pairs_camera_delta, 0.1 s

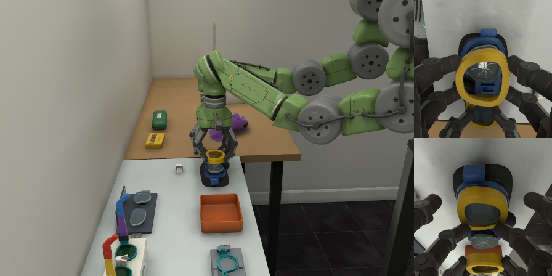R 16 36 1174, 5 100 -3, 100 -4 7, 82, tips 18 -49 147, 18 49 147, -18 20 148, -18 -22 148. L 24 49 1077, 1 91 41, -100 4 -6, 42, tips 19 29 145, 18 -29 145, -18 -30 145, -18 31 146. Base. Camera 568, -2 -91 -40

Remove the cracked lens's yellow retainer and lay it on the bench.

R: position x=+1 y=+9 z=+3 rotation rx=+0.9 ry=+0.4 rz=-0.2 grip=+1 thumb thumb_x=+0 thumb_y=+0 thumb_z=+0 index index_x=+0 index_y=+0 index_z=+0 middle middle_x=+0 middle_y=+7 middle_z=-3 ring ring_x=+0 ring_y=+1 ring_z=-4 | L: position x=-1 y=+1 z=+0 rotation rx=+0.1 ry=+0.0 rz=-0.1 grip=-15 thumb thumb_x=-1 thumb_y=-40 thumb_z=-20 index index_x=+0 index_y=+53 index_z=-33 middle middle_x=+0 middle_y=+54 middle_z=-33 ring ring_x=+0 ring_y=-56 ring_z=-34 | base forward=+0 left=+0 turn_left=+0.0
